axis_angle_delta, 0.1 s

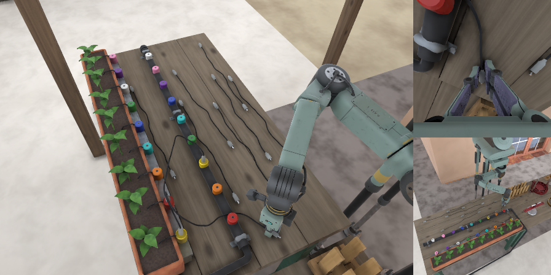R 581 -120 19, -2 4 -100, -86 -50 0, 11. Base. Camera 885 103 841, -26 -57 -78, -91 41 0

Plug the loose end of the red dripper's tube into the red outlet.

position: 0.2 -0.2 2.0; rotation: -0.20 0.10 0.98 0.8; gripper: 0.0
base: 0.0 0.0 0.0
